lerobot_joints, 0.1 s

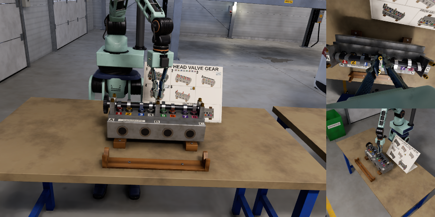R joints -11 42 21 89 -17 53 15, 528 237 1002, 0 0 -100, -38 93 0, 12. Torso joints 446. Base. Camera 1587 178 1387, -92 7 -39, 5 100 7
{"j1.pos": -10.8, "j2.pos": 41.5, "j3.pos": 21.1, "j4.pos": 89.1, "j5.pos": -17.3, "j6.pos": 52.6, "j7.pos": 15.5, "grip.pos": 9, "t1.pos": 445.6, "forward.pos": 0.0, "left.pos": 0.0, "turn_left.pos": 0.0}

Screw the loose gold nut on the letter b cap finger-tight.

{"j1.pos": -16.0, "j2.pos": 40.2, "j3.pos": 13.6, "j4.pos": 89.6, "j5.pos": -11.1, "j6.pos": 51.4, "j7.pos": 41.3, "grip.pos": 5, "t1.pos": 445.6, "forward.pos": 0.0, "left.pos": 0.0, "turn_left.pos": 0.0}
